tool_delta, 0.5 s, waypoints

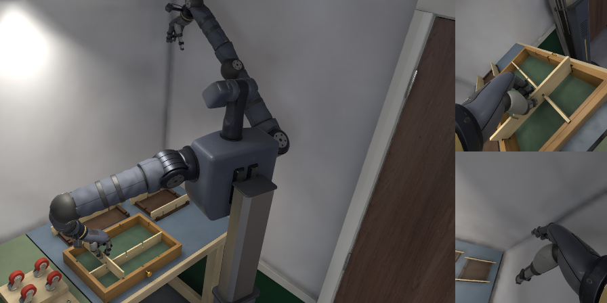R -168 485 1773, 0 100 0, -57 0 82, 96, tips 15 -12 123, 21 106 124, 4 106 125, -13 107 122, -28 104 102. L -355 1216 1218, 12 99 1, -86 11 -51, 0, tips 16 -42 124, 21 -60 126, 4 -54 123, -9 -33 67, -20 -33 62. Base. Camera 1301, 6 49 87, 99 -12 0

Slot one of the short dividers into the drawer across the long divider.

R500500500t500500500 L500502510t500480491i499510497m501510494r500500500l501500500 B500500500
